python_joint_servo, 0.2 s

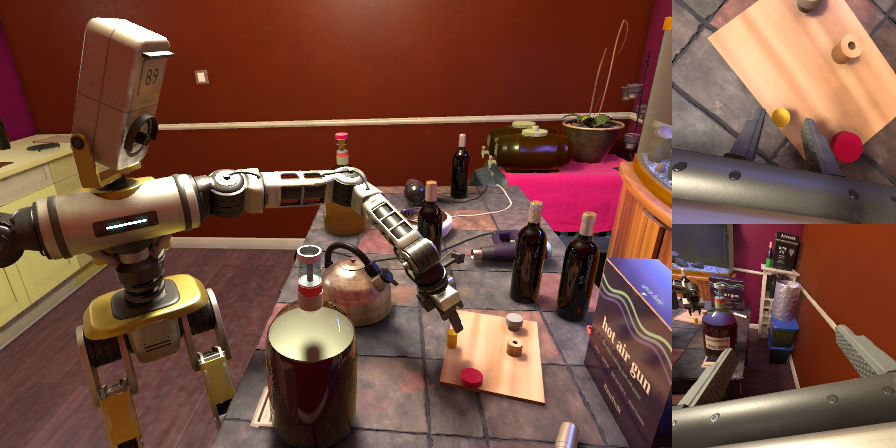R joints 5 56 76 130 -54 89 -23, 248 -322 491, 71 69 -13, 68 -62 40, 110. L joints 63 81 -79 83 -118 73 90, 401 611 86, 6 41 -91, 99 -15 0, 41. Torso joints 389. Base. Camera 1028 -4 707, -82 42 -39, 48 88 -5
right.servo_j([0.085, 0.972, 1.326, 2.273, -0.944, 1.547, -0.399])
right.gripper.move(0.110)
left.servo_j([1.105, 1.413, -1.383, 1.441, -2.053, 1.266, 1.573])
left.gripper.move(0.041)
torso.move(0.389)
base.move(0.000, 0.000, 0.000)

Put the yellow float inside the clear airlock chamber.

left.servo_j([1.084, 1.399, -1.391, 1.407, -2.052, 1.229, 1.566])
